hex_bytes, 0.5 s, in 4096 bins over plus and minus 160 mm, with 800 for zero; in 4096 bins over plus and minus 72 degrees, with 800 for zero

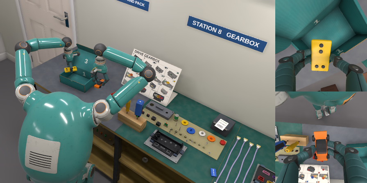R -148 975 1218, -1 100 0, -88 -1 47, 25, tips 0 -21 145, 12 21 146, -12 21 146. L -416 1146 1580, 3 100 4, 35 3 -93, 45, tips 0 30 145, 12 -32 146, -12 -32 146. Base. Camera 1273, 6 64 76, 100 -9 0

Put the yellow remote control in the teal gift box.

800800800800800800EB58008008008008008008008008008A97A58FB80A81284DC2E800800800800800800800800800800800800
